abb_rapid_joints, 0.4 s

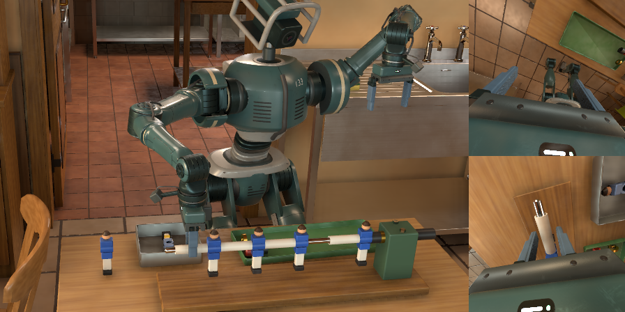R joints 97 55 -101 63 -84 87 -69, 546 -449 139, 1 0 -100, -97 23 -1, 36. L joints -14 136 43 110 139 -91 44, 345 234 372, 0 0 -100, 0 -100 0, 110. Torso joints 363. Base. Camera 1870 -972 984, -83 39 -39, 41 91 5
T_ROB_R: MoveAbsJ [97.3,54.6,-101.2,63.0,-83.8,86.8,-69.1], vmax, fine, tool0;
T_ROB_R: g_MoveTo 36.4;
T_ROB_L: MoveAbsJ [-14.2,136.1,42.7,110.3,138.7,-90.9,44.4], vmax, fine, tool0;
T_ROB_L: g_MoveTo 110.0;
Set_torso [362.8];
Set_base [0.0,0.0,0.0];

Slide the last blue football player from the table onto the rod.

T_ROB_R: MoveAbsJ [104.1,59.9,-104.3,67.0,-82.7,90.3,-70.6], vmax, fine, tool0;
T_ROB_R: g_MoveTo 46.4;
T_ROB_L: MoveAbsJ [-14.1,136.3,42.9,110.0,138.9,-91.2,44.4], vmax, fine, tool0;
Set_torso [360.4];
Set_base [0.0,-0.1,0.0];
